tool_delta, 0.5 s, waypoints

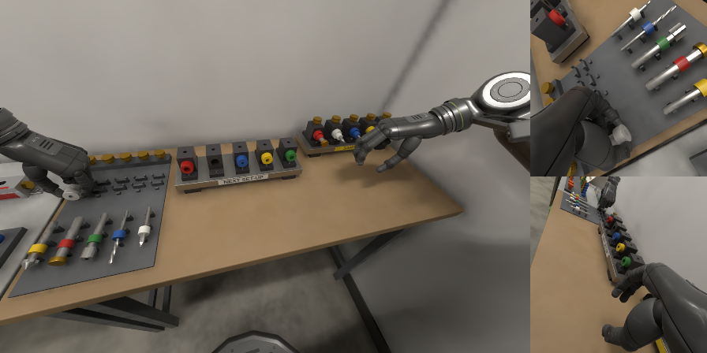R 273 265 316, -27 96 -7, -94 -25 22, 40, tips 15 19 125, 23 74 125, 6 75 125, -10 40 66, -21 39 60. L -407 337 245, -30 95 -8, -92 -31 -24, 10, tips 15 -29 124, 16 -65 125, 6 -44 69, -10 -40 61, -21 -40 55. Base. Head -15 31. Camera 362, 5 72 69, 100 -7 0

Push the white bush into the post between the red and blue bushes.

R500499500500500500501t500500500i500500500m500500500r501500500l500500500 L501504482500500500490t502479493i503521492m500500495r500499496l500500497 B500501500
